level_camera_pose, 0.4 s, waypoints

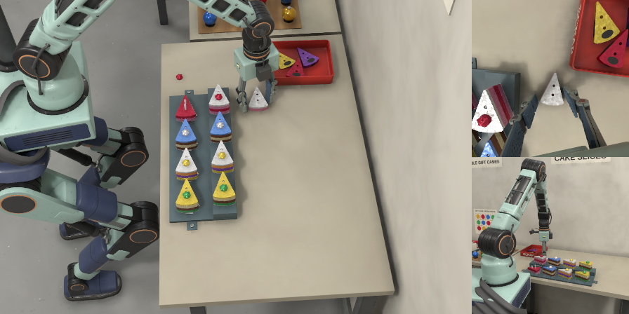R 28 1340 1119, 0 100 0, 91 -1 41, 61. Base. Camera 1365, -1 82 57, 100 2 0
R507835530500600500591499541061 B500500500

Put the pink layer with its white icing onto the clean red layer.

R507835530500600500591499541043
